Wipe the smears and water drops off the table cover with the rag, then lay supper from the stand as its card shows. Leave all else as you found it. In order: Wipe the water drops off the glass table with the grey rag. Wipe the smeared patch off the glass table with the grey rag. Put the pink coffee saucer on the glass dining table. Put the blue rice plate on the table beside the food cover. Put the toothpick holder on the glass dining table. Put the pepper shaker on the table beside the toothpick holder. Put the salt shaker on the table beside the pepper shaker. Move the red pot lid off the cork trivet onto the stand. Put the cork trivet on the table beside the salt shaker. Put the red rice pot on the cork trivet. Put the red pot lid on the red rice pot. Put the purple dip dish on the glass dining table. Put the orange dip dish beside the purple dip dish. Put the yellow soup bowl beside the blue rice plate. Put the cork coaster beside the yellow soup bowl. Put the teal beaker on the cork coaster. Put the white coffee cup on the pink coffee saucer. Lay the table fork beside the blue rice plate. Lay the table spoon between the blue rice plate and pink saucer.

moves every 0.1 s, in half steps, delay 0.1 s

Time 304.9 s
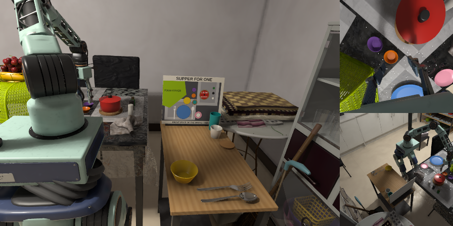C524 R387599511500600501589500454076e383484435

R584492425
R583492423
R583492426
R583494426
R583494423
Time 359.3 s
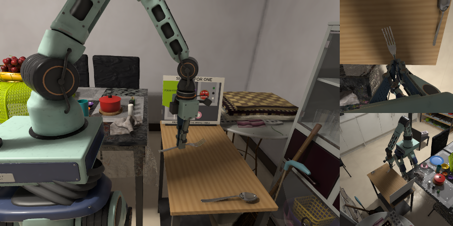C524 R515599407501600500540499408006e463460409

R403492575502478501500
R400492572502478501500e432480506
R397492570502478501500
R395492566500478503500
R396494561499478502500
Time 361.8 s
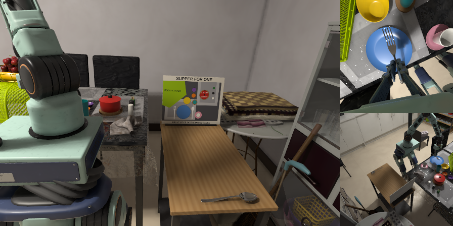C524 R357598449501600500600499491006e387458404

R380508493499478502500e446534502
R387512494500480503500
R407524495500484503500
R434538497502488501500
R464554499
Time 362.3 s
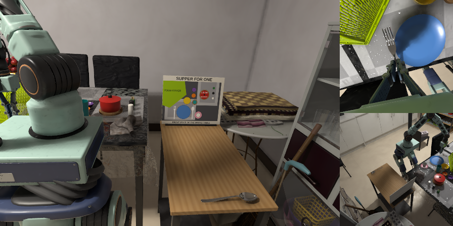C524 R330601448501600500600499507006e372468404

R487562500
R499554502
R502540501
R500530500
R500524500500500500511
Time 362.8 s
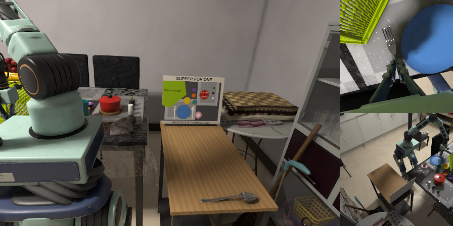C524 R325616448500600500600500510006e364478408

R500512500
hold
hold
hold
hold
R500470500
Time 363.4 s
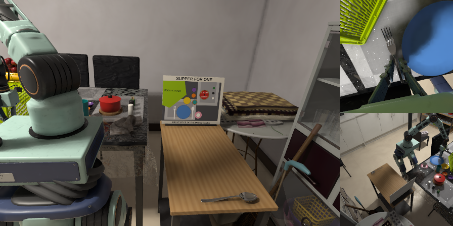C524 R325618448500600500600500510018e363480409

R503440500
R513422500
R529424503500502500500
R563444506500510500500
R597468509500518500511
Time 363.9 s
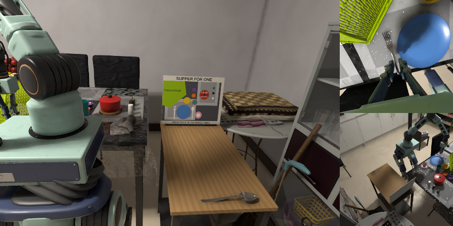C524 R329602448500600501600500508018e370470405

R616484509498522499500
R619490511498520499500
R619492511498520499500
R619492508498520499500
R617492507501520498500
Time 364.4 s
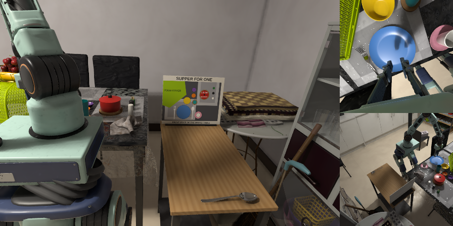C524 R358598450499600500600501491029e386459405

R619492508501520498500
R617492510498520499500
R619492508498520499500
R620492504500522497500
R619492501500522497500
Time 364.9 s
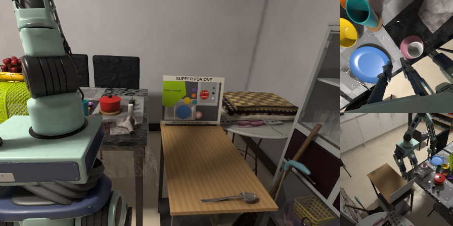C524 R393596453499600500596501471029e402453405

R618494497498520499500
R617496491498520499500
R618496484500522497500
R619496480501522498500
R616496475501522498500
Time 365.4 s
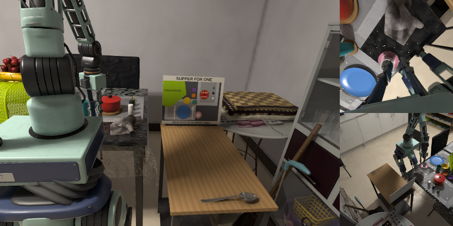C524 R426594450499600500588501452029e415450405

R614498470500522497500e531498500
R612500463498522499500e529502503
R612500461498522499500e535502506
R612500454500522497500
R608502450500522497500
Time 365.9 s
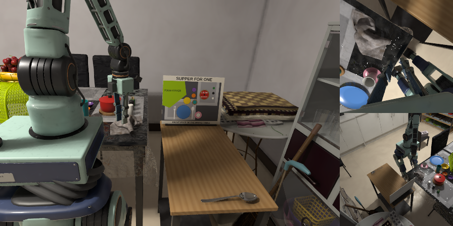C524 R457594441499600501576501435029e426449404

R602504444498522499500
R603504440498522499500
R600504438500522497500
R596504432500522497500
R596504429498522499500
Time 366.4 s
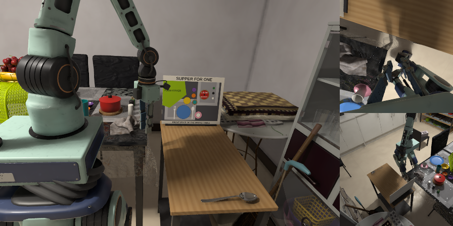C524 R485594424499600501561501420029e439451406

R593506427498522499500
R592506425497520497500
R593506424498520499500
R592506425500520497500
R592506425500522497500
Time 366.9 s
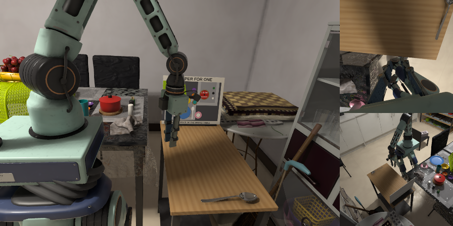C524 R510596403499600500544501410029e456455406

R590506424498522499500
R593506424498520499500
R592506425498520499500
R593506424500522497500
R593506424500522497500
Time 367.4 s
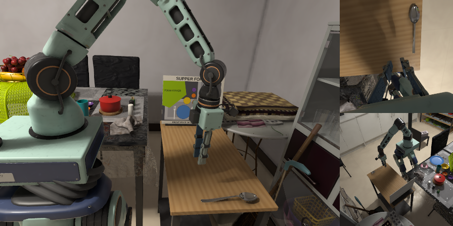C524 R533597385499600500527500404029e475464404

R590508424500520500500
R578520435500518500500e564556480
R562536448500514497500
R536546470
R515548489500502497500
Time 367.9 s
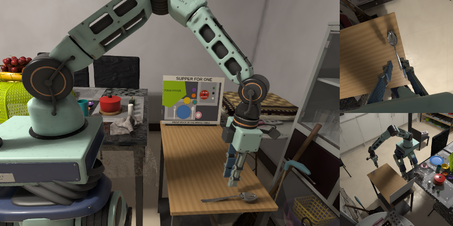C524 R556603365499600500509500400029e493479397

R502530501
R499510502
R499500502
hold
hold
hold
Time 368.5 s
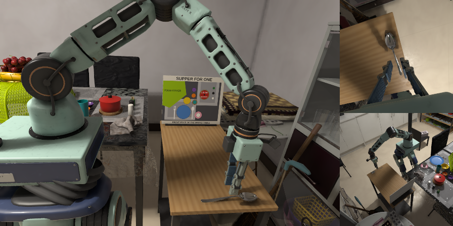C524 R557608365500600500509500400029e496483396

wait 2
R497520500
R496538502500498500500
R497544503
R499536502
R498534499
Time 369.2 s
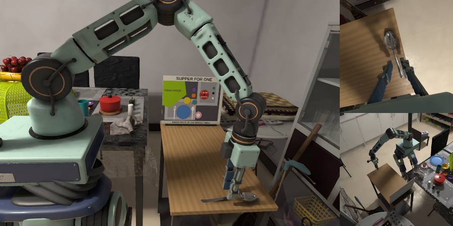C524 R556614365500600500510500400029e499486396

R500530500
R500518500
hold
hold
R500500500500500500471
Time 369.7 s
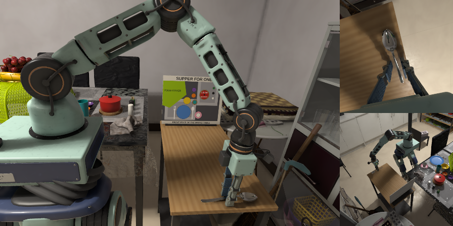C524 R556621365500600500510500400029e501490395

hold
hold
hold
hold
hold
